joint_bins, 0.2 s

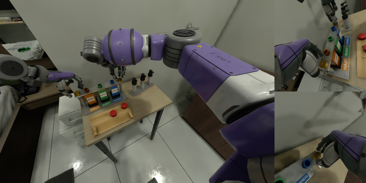R joints 126 24 -95 83 -122 105 -65, 622 -154 142, 2 -4 -100, 50 -86 4, 25, tips 12 26 123, 25 65 125, 4 68 126, -11 43 56. L joints 115 38 -80 86 87 -55 -5, 621 77 137, 3 -4 -100, -63 77 -5, 47, tips 15 -16 124, 24 -78 125, 6 -78 125, -10 -40 66. Torso joints 335. Base. Head -29 45. Camera 183 -39 457, 62 -34 -70, -48 -88 0

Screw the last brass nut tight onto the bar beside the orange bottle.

134 141 130 156 129 125 118 123 129 123 128 127 135 128 129 133 128 129 127 132 132 135 126 147 114 125 159 126 128 128 128 128 128 128 128 128 128 128 128 128 128 128 128 128 128 128
